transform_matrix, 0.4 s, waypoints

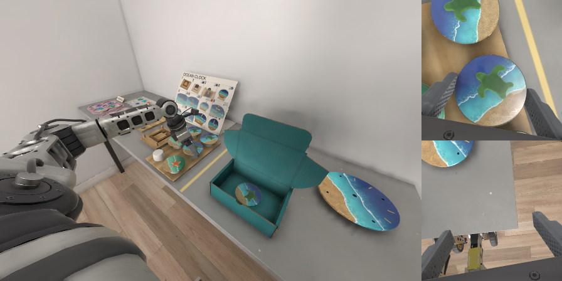R 343 -300 267, 17 0 -99, 0 -100 0, 104. L 476 384 60, 30 -21 -93, -58 -82 0, 88. Base. Camera 113 48 450, 67 44 -59, 55 -83 0
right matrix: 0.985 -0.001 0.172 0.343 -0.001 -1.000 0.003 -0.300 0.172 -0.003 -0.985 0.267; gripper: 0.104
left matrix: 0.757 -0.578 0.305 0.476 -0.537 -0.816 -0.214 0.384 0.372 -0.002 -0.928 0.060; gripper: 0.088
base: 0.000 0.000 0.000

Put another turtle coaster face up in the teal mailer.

right matrix: 0.985 -0.001 0.173 0.343 -0.001 -1.000 0.003 -0.300 0.173 -0.003 -0.985 0.267
left matrix: 0.835 -0.436 0.337 0.445 -0.406 -0.900 -0.160 0.331 0.373 -0.003 -0.928 0.102; gripper: 0.070
